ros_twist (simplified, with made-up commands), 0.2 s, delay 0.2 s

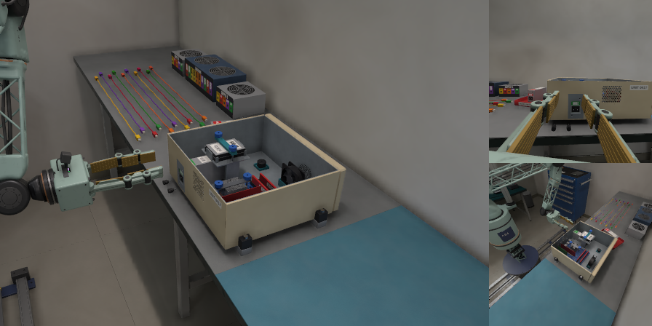R 556 397 908, 100 -6 3, -6 -99 -12, 62. Base. Camera 282 -554 1512, 44 73 -52, 87 -49 5

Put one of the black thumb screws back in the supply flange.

twist: {linear: {x: 0.001, y: 0.002, z: -0.037}, angular: {x: -0.04, y: 0.01, z: 0.03}}
gripper: {position: 0.062}
cmd_vel: {linear: {x: 0.000, y: 0.000}, angular: {z: 0.00}}
